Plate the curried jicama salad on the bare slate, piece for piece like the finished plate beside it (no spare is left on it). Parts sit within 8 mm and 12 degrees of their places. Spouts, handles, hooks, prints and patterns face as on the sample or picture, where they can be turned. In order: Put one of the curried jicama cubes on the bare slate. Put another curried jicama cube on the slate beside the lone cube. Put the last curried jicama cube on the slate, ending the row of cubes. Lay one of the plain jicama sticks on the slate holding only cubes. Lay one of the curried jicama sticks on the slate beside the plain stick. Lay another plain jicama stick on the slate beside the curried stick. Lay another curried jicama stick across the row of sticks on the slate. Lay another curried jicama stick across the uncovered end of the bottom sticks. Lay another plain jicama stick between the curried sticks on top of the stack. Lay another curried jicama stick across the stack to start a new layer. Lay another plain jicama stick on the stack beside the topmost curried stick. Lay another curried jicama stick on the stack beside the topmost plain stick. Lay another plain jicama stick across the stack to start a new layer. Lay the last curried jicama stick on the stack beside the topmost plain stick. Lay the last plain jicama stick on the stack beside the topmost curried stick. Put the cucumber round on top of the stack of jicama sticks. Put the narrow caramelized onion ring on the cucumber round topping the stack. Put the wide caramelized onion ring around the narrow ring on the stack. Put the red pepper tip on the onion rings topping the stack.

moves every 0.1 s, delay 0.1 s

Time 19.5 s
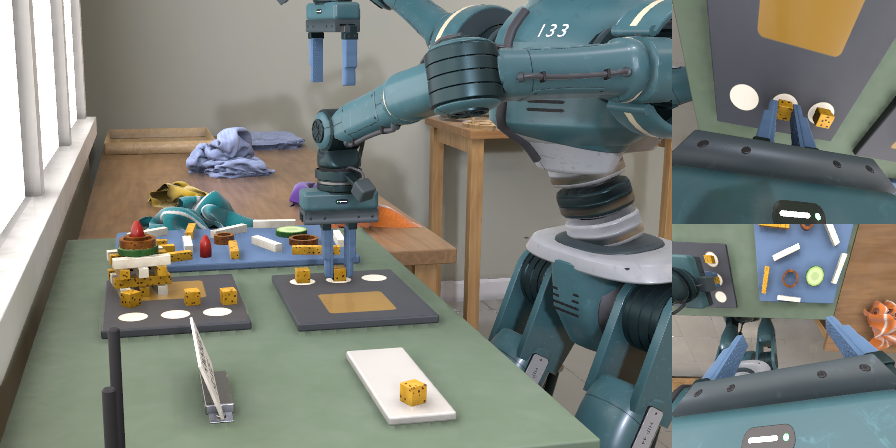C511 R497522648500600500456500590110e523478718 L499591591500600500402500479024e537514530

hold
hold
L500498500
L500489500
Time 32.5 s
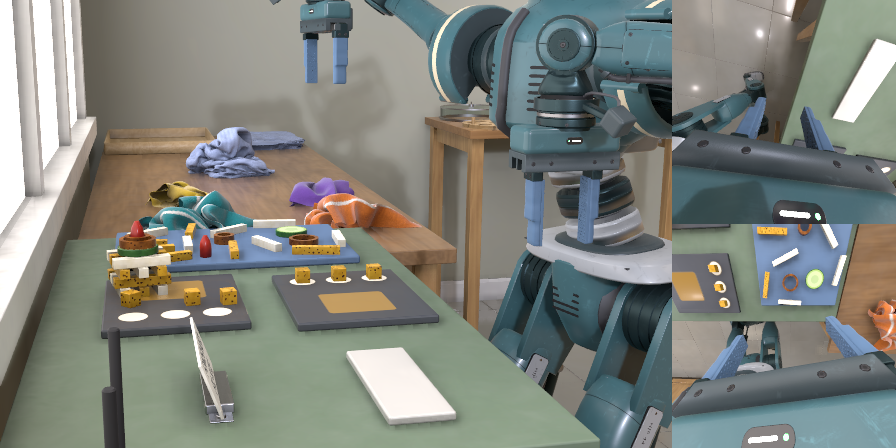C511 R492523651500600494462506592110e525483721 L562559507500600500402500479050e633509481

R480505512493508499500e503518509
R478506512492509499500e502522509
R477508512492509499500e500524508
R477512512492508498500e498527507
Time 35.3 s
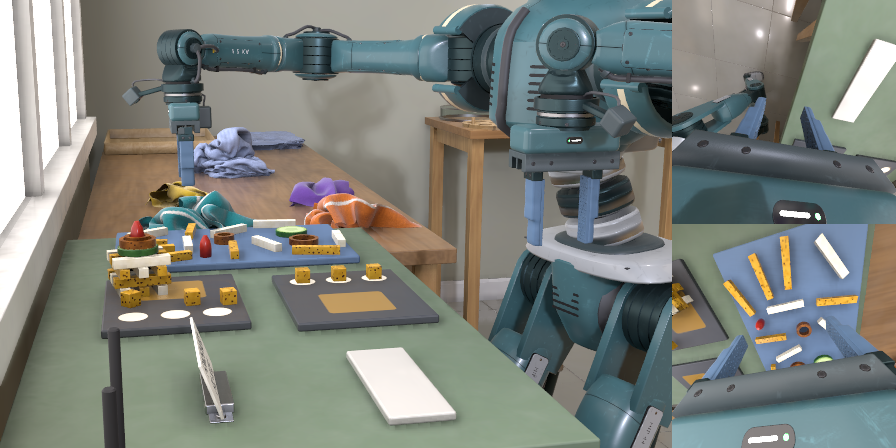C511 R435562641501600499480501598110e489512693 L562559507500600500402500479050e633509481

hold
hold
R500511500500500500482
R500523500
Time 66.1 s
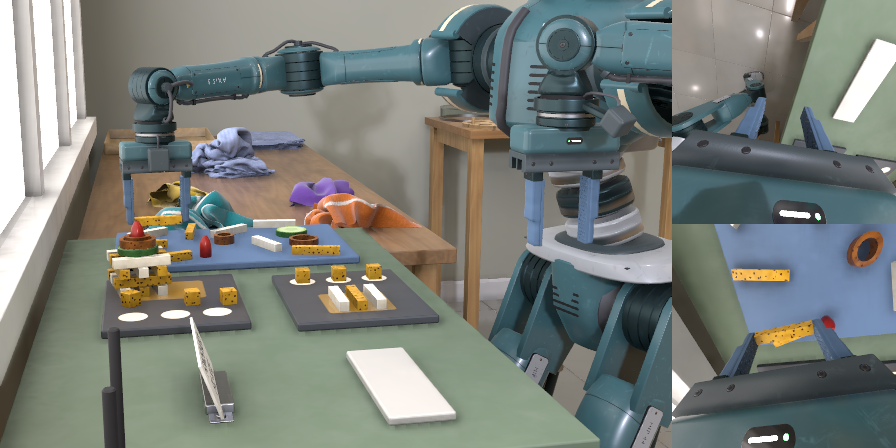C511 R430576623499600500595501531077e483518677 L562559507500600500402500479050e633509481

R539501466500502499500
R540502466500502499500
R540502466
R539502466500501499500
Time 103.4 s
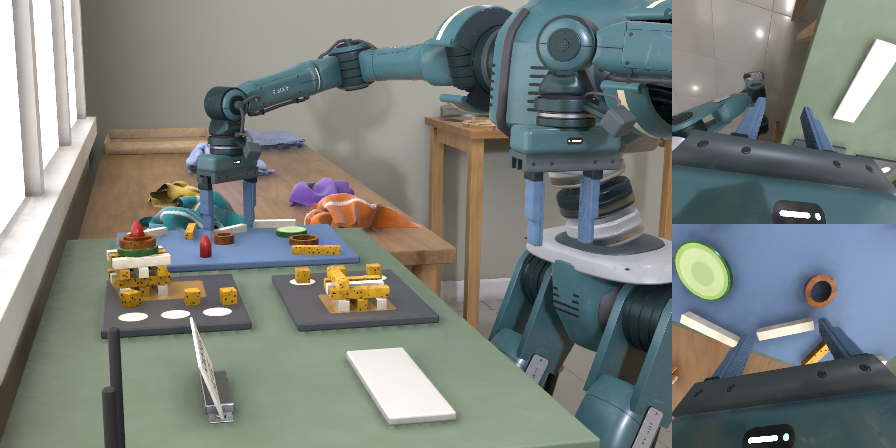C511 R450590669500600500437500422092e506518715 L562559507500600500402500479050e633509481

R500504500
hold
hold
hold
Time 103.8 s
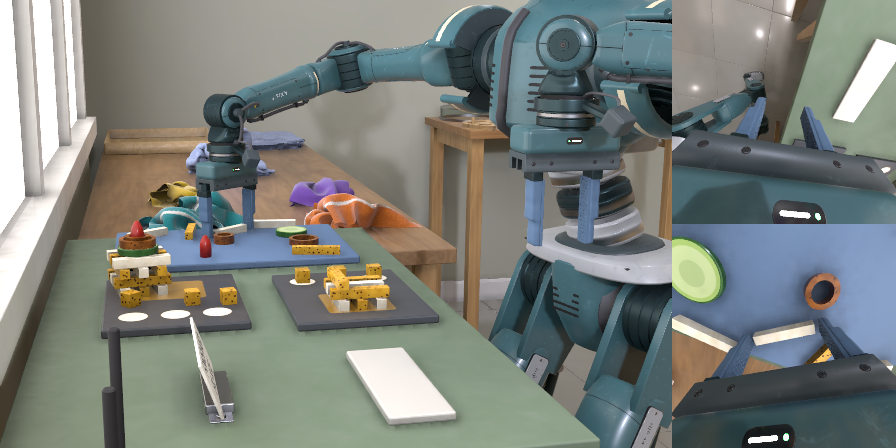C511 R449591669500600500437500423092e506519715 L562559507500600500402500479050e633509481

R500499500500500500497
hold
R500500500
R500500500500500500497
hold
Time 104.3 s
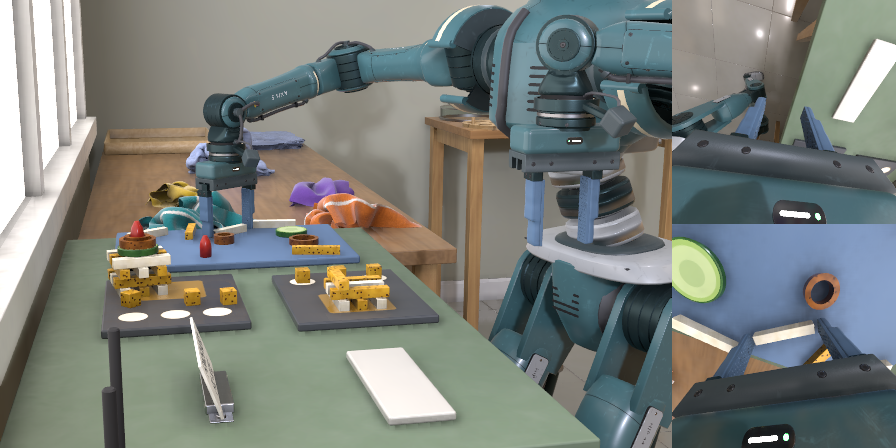C511 R449591669500600500437500423086e506519715 L562559507500600500402500479050e633509481

R500500500500500500497
hold
R500500500500500500497
hold
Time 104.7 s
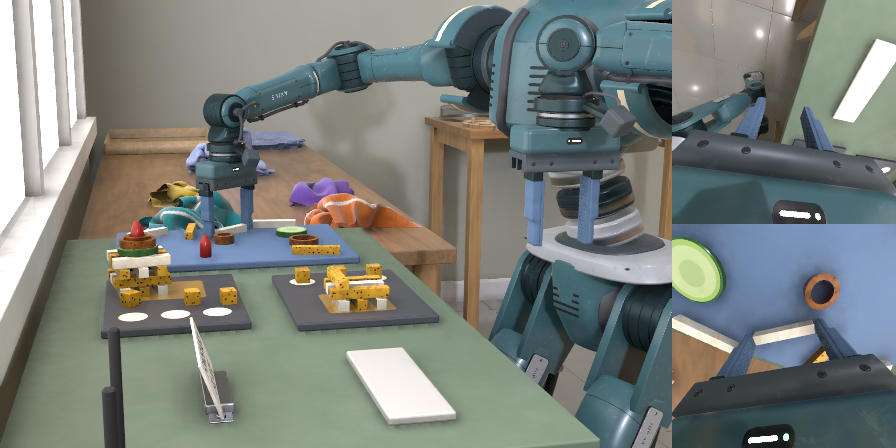C511 R449591669500600500437500423080e506519715 L562559507500600500402500479050e633509481

R500500500500500500497
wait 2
R500495500
R501485500500500500497
R505477492500498500500
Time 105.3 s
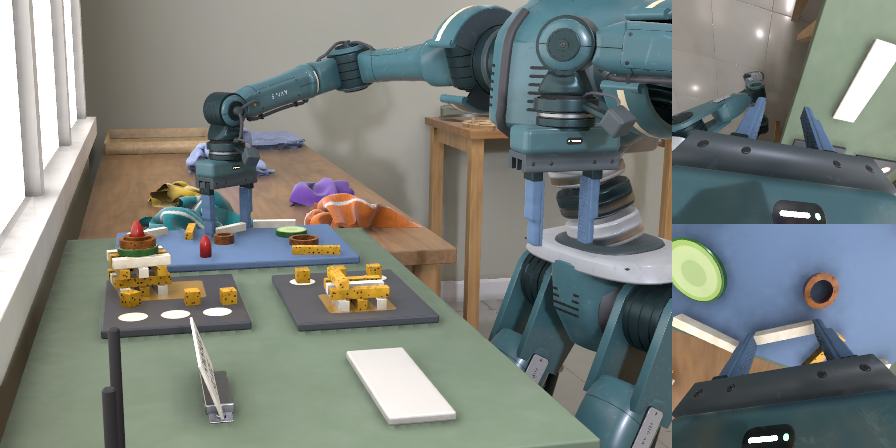C511 R450588669500600500437500423078e507518716 L562559507500600500402500479050e633509481

R512476477500494500500
R518480464500491500500
R522487458500490500500e489498490
R523493456500489500500e487498488
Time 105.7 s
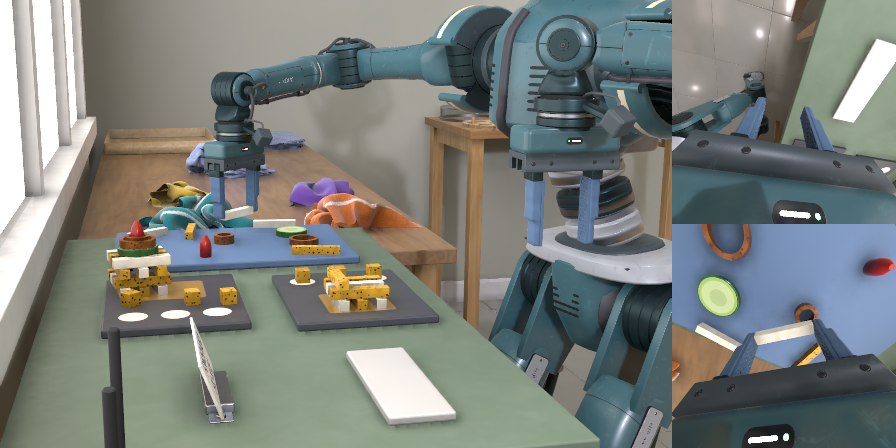C511 R456580655500600500446500416077e504517713 L562559507500600500402500479050e633509481

R524496455500489500500e484501483
R524497454500490499500e482503480
R524498454500490499500e481504477
R524498455500490500500e481502475
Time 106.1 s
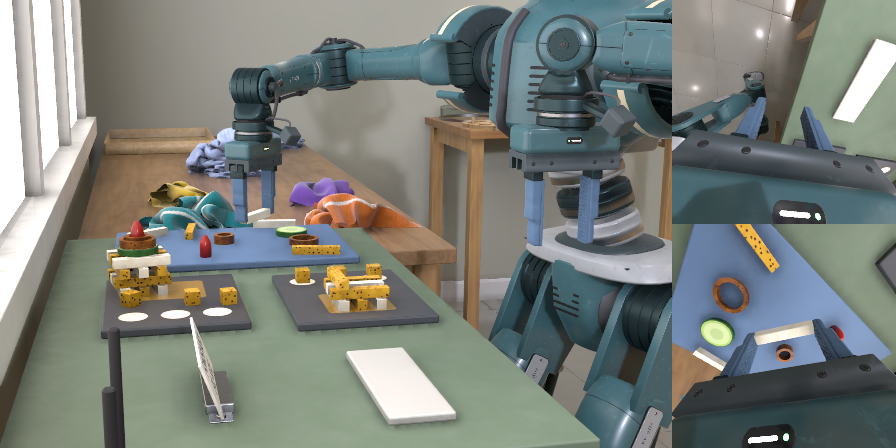C511 R467578636500600500459500409077e497518705 L562559507500600500402500479050e633509481

R524497455500490500500
R524497455500490500500
R524497454499489500500
R524497454499489499500
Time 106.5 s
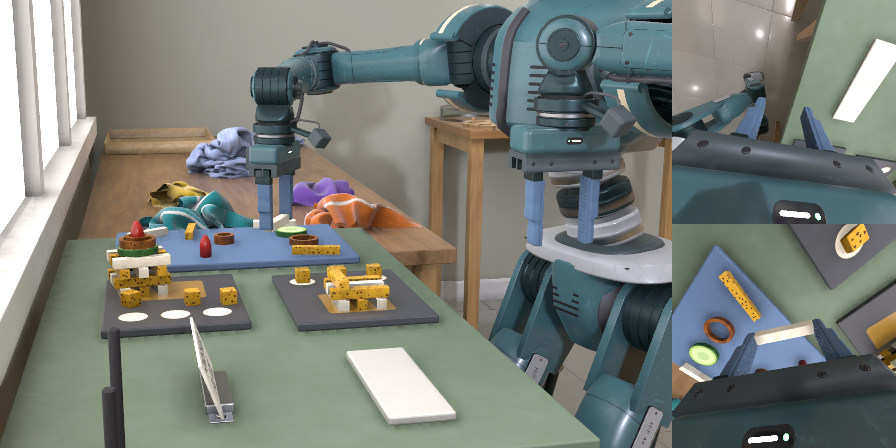C511 R477577616499600500474500403077e488519691 L562559507500600500402500479050e633509481

R524498455500490499500
R523498455500490500500
R523497454499490500500
R523497455499490500500e492498454
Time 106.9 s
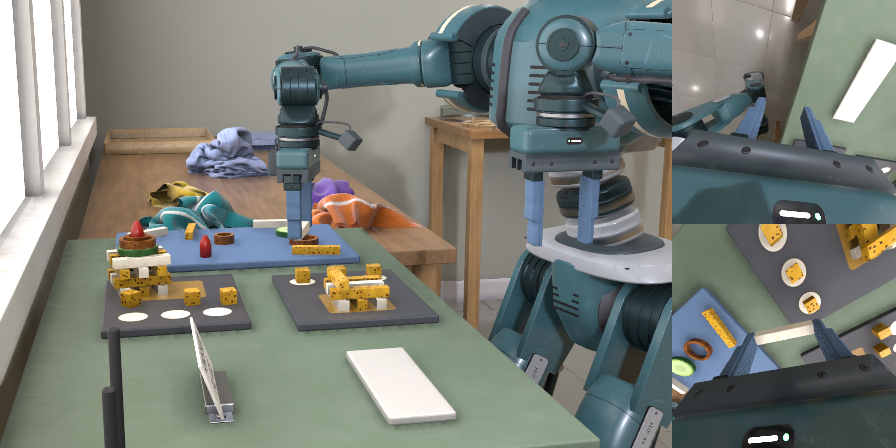C511 R487576596500600500489500401077e482521672 L562559507500600500402500479050e633509481

R524497455500490500500
R524497455500490500500
R524498454500490500500
R523501456499490500500
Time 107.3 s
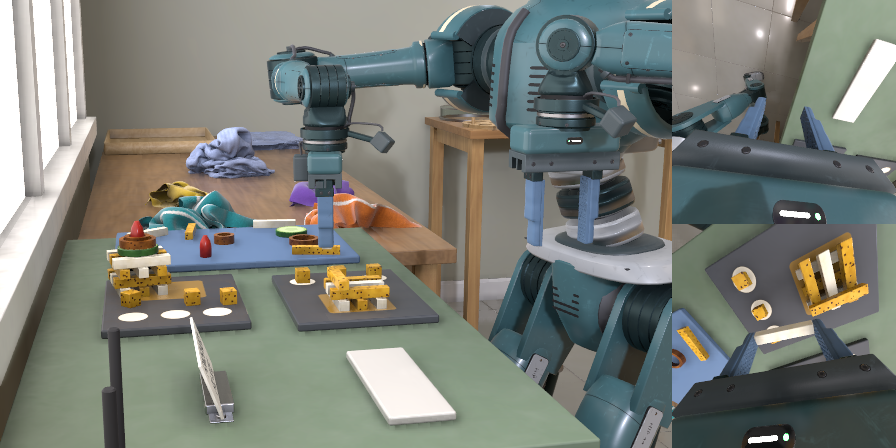C511 R497575576500600501504501400077e481520650 L562559507500600500402500479050e633509481

R521504461499490500500
R516507470499491500500
R510509480500492500500
R505509490500495500500
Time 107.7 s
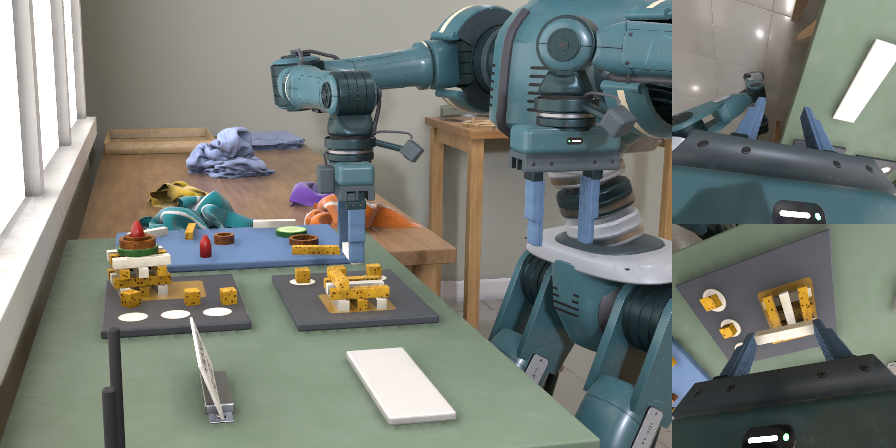C511 R505578563500600500518500402077e484522636 L562559507500600500402500479050e633509481

R502506496
R500503499499499500500
hold
hold
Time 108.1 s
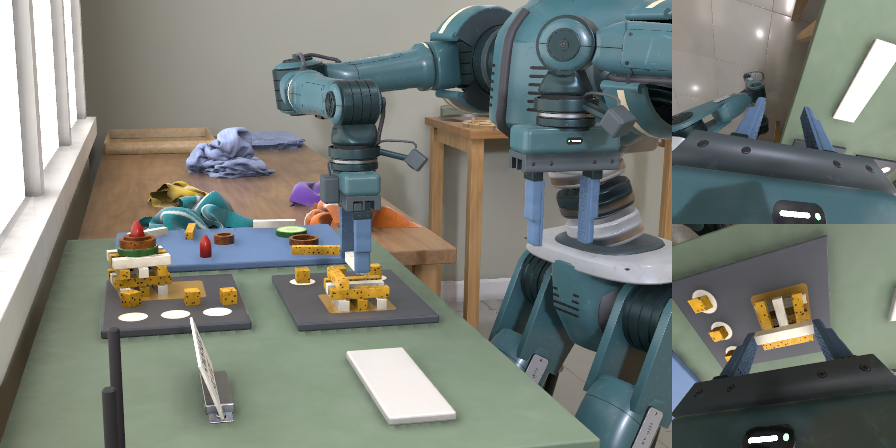C511 R505579562500600500520500402077e485523635 L562559507500600500402500479050e633509481

hold
R500509500
R500516500
R500514500
R499507500
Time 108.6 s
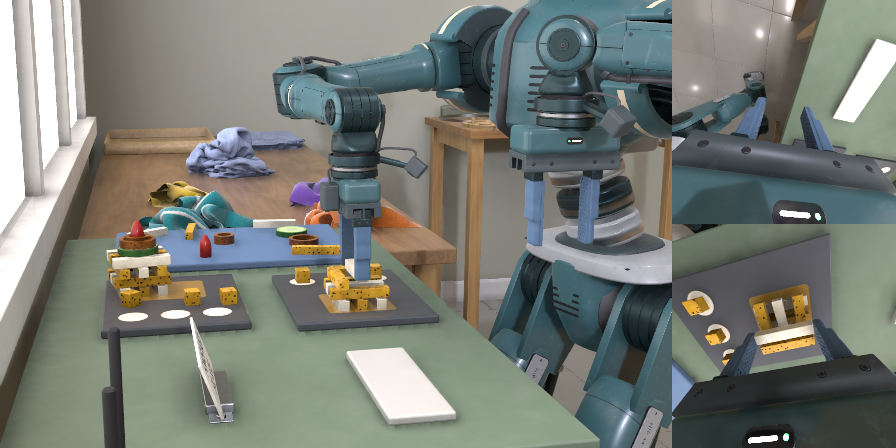C511 R505584562500600500520500402077e485525635 L562559507500600500402500479050e633509481

hold
R500501500
hold
hold
R500501500500500500515
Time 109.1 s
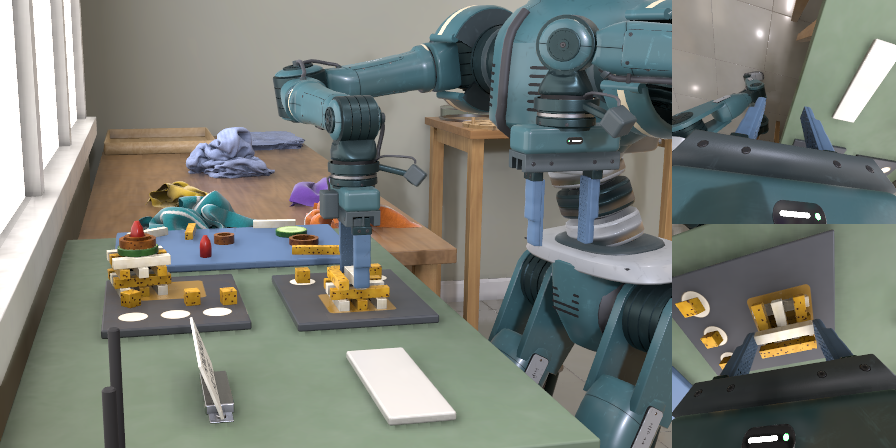C511 R505585562500600500520500402077e485525635 L562559507500600500402500479050e633509481

hold
hold
hold
R500494500
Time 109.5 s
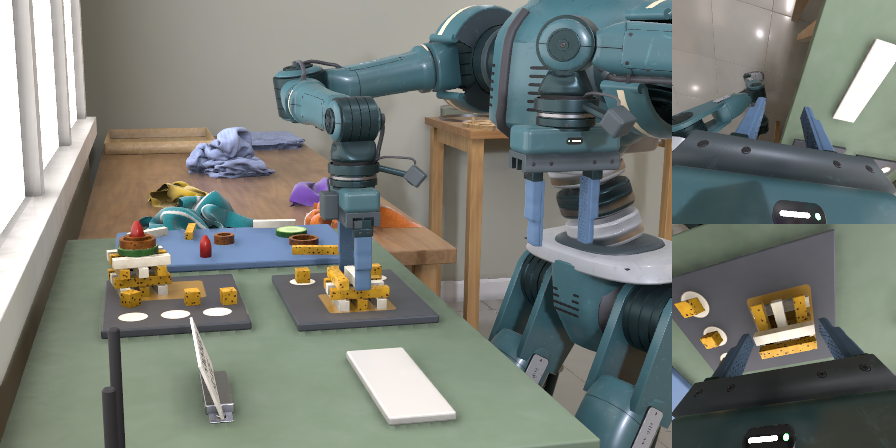C511 R505585562500600500520500402092e485526635 L562559507500600500402500479050e633509481

R499484502
R492479511500501500500
R483482525
R475488536500501500500
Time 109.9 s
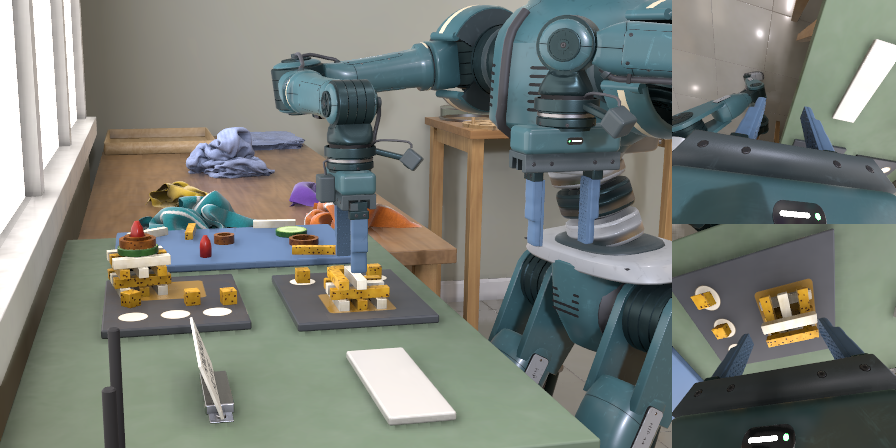C511 R501578567500600500520500402092e483522641 L562559506500600500402500479050e633509481

R471495542
R469499545500502500500
R469501546
R469502545501501500500
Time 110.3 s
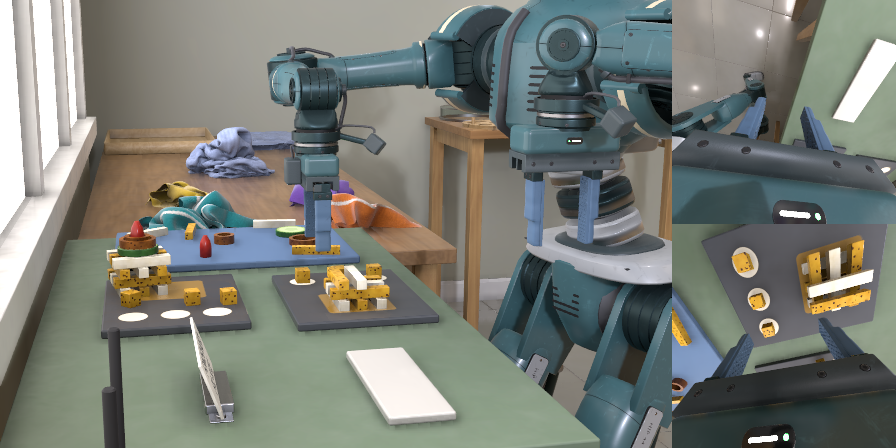C511 R488576586500600499517499402092e481521662 L562559507500600500402500479050e633509481

R469503545501501500500
R469502545500502500500
R469502544500502500500e510495542
R469502545e512494539
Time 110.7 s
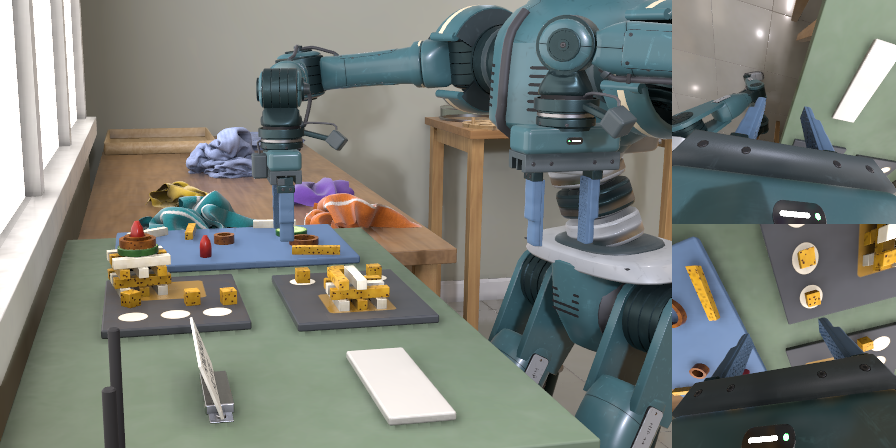C511 R475577606500600499515499401092e484520681 L562559507500600500402500479050e633509481

R468502545501501500500e513495536
R468502545500502500500
R469502544
R469502545500502501500
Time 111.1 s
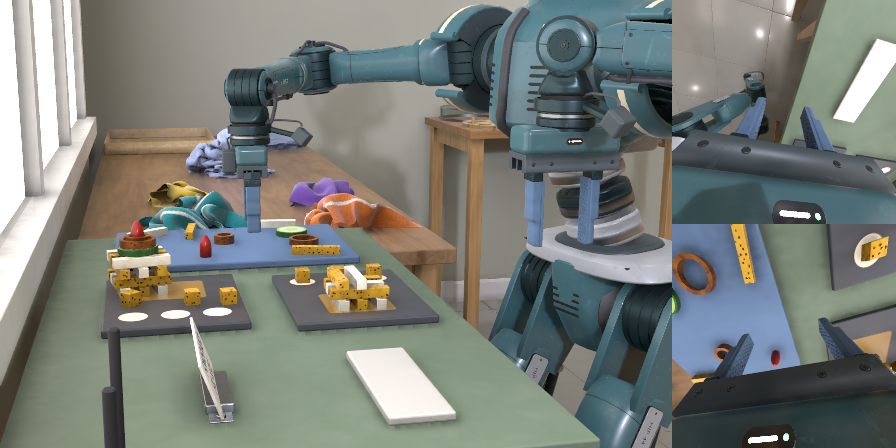C511 R462578625500600499513499401092e490518695 L562559507500600500402500479050e633509481

R468502545
R468502545501502500500
R469502545
R469503545500501500500
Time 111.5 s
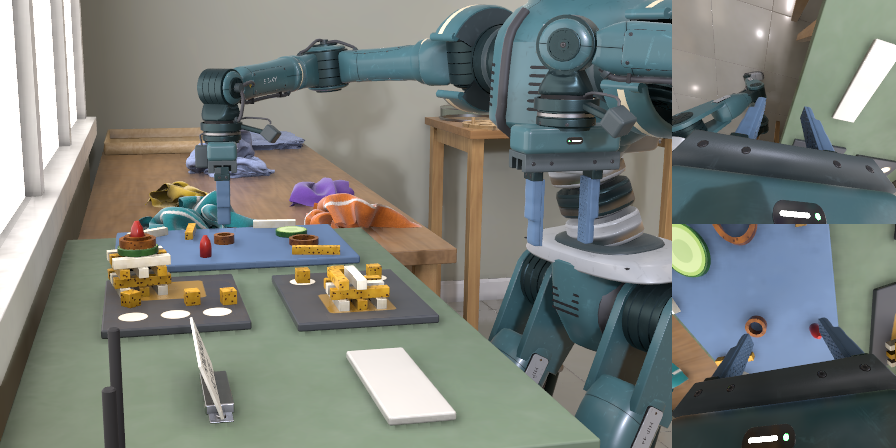C511 R448579645501600500511500401092e495518703 L562559507500600500402500479050e633509481

R469504545500502501500
R471505542
R474507537500501501500
R480510528500501501500
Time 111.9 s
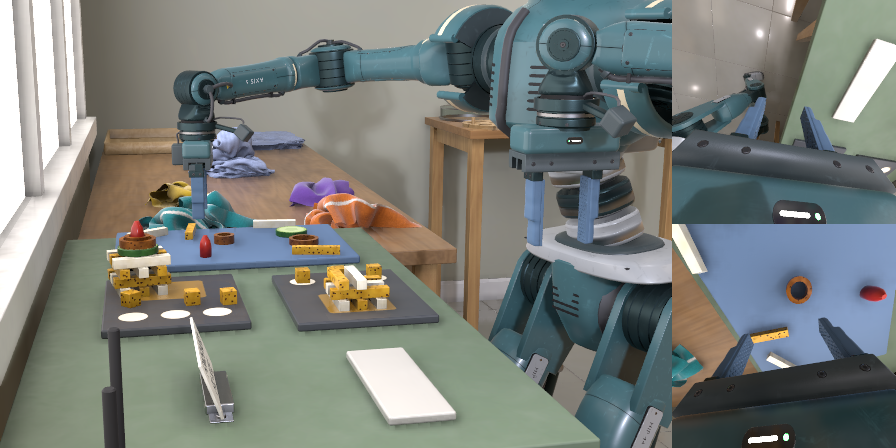C511 R436581663500600499509499400092e498518706 L562559507500600500402500479050e633509481

R488512517
R493510508501501500500
R497506503
R499503501e499497499
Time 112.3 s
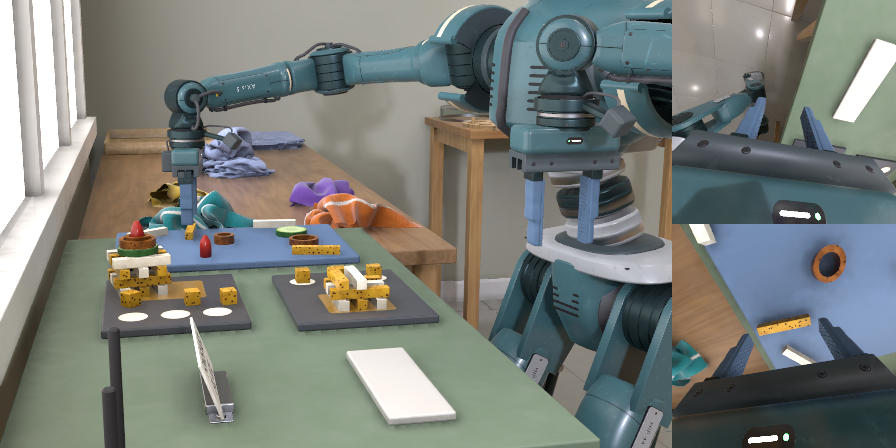C511 R432585668500600500508500400092e497520705 L562559507500600500402500479050e633509481

hold
hold
hold
R501509499
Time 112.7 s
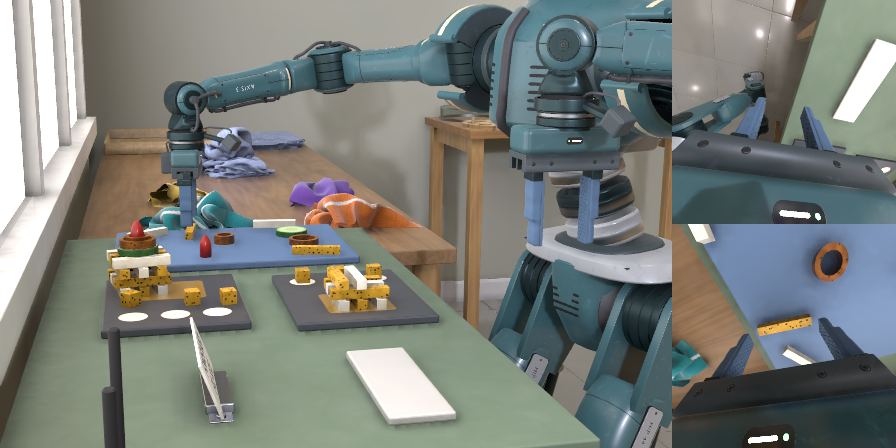C511 R432586668500600500508500400092e497519705 L562559507500600500402500479050e633509481

R501516499500501500500
R501514499
R500508500
hold
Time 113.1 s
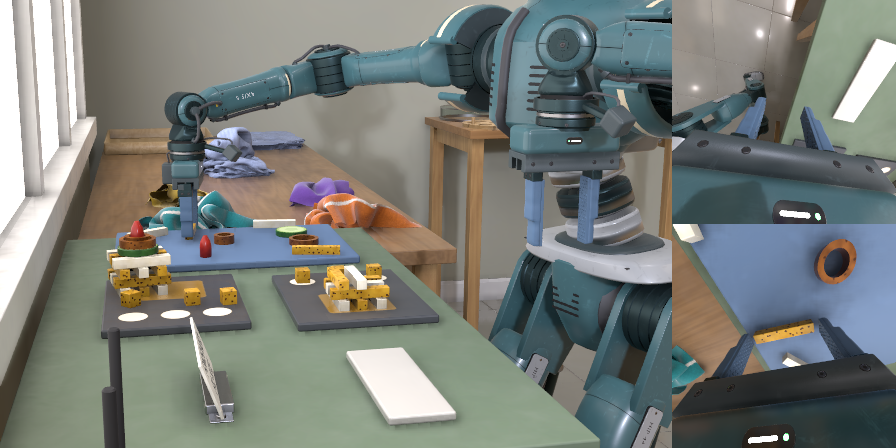C511 R432591668500600500507500400092e496520704 L562559507500600500402500479050e633509481

R500501500
hold
hold
R500500500500500500497
R500500500500500500496
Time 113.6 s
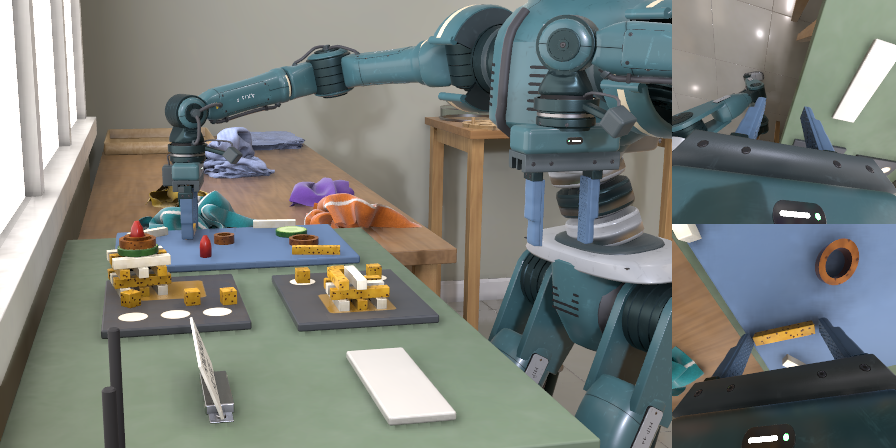C511 R432591668500600500507500400089e497520704 L562559507500600500402500479050e633509481

R500500500500500500497
hold
R500500500500500500497
hold
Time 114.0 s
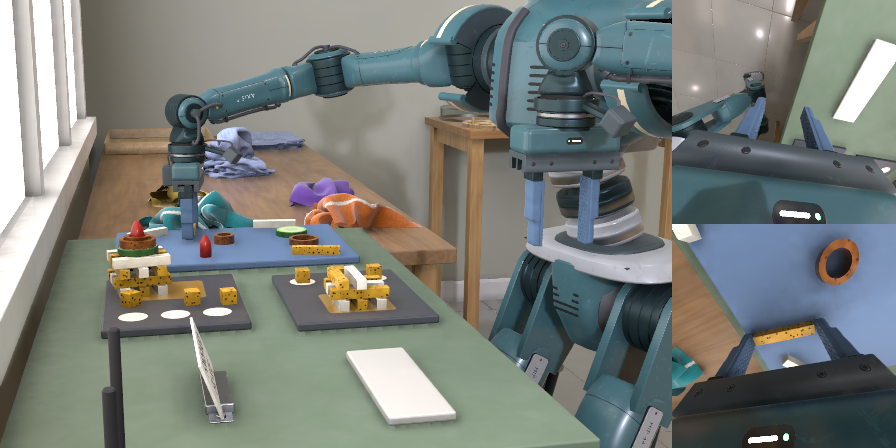C511 R432591668500600500507500400083e497520704 L562559507500600500402500479050e633509481

R500500500500500500497
hold
R500500500500500500497
hold
R500498500
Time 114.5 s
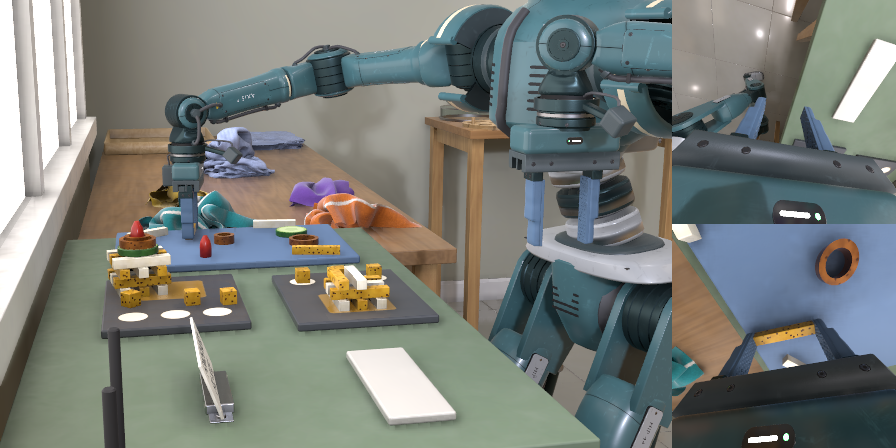C511 R432591668500600500507500400079e497520704 L562559507500600500402500479050e633509481

R500489500
R502480497500500500497
R510475487
R519476475500499500500
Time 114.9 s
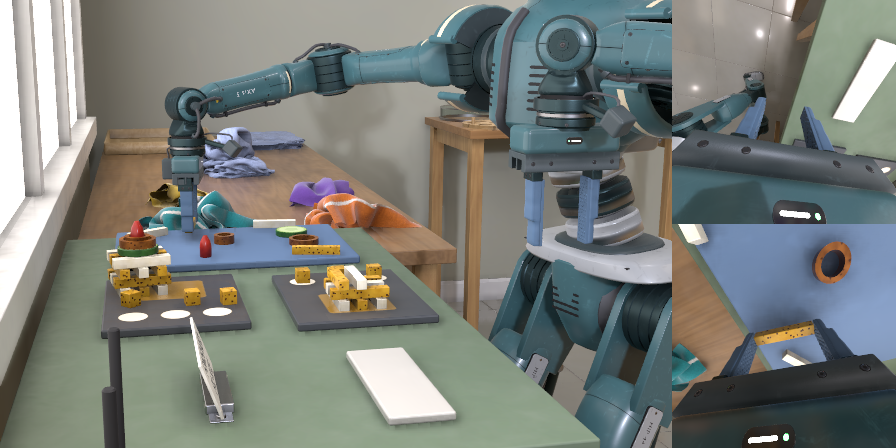C511 R433586667500600500507500400077e497518705 L562559507500600500402500479050e633509481

R526482465500498500500
R530490461
R532495459500499499500
R531497459500498499500
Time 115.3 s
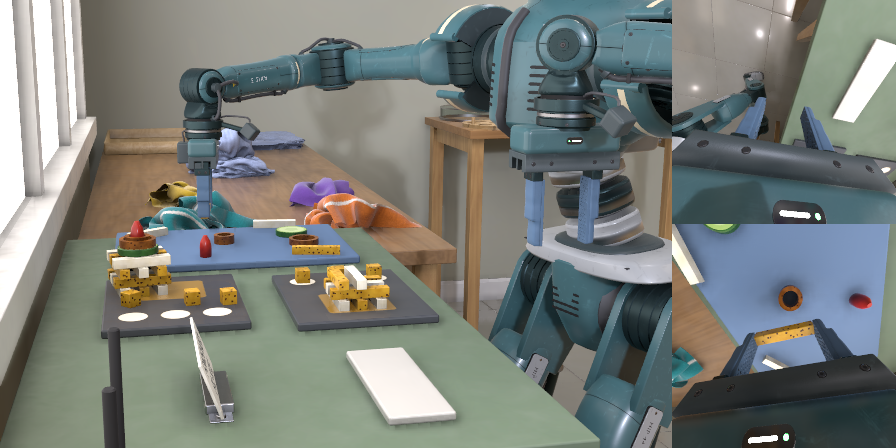C511 R444579652500600500509500400077e497518705 L562559507500600500402500479050e633509481

R531498459e491499488
R532498459499499500500e491499487
R532497459499498500500e490500485
R531498459
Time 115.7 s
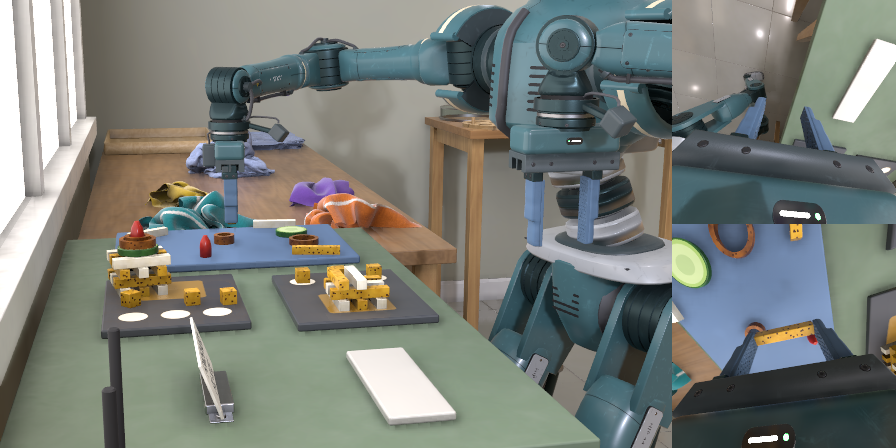C511 R458578634499600500511500401077e493517699 L562559507500600500402500479050e633509481

R531498460500499499500
R531498459500499499500
R531498459500498500500
R531497459500498500500
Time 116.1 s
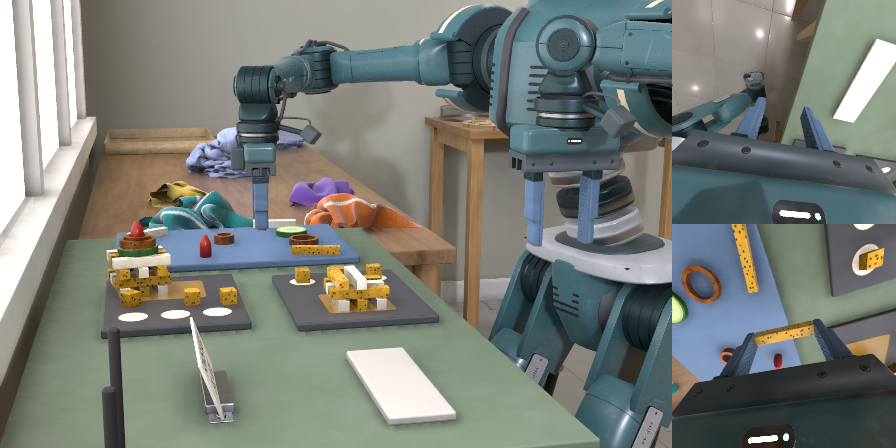C511 R471577616500600500513500401077e487519688 L562559507500600500402500479050e633509481

R531497460e488501465
R531498460500499499500e489500463
R531498459500498499500e490499460
R531498459
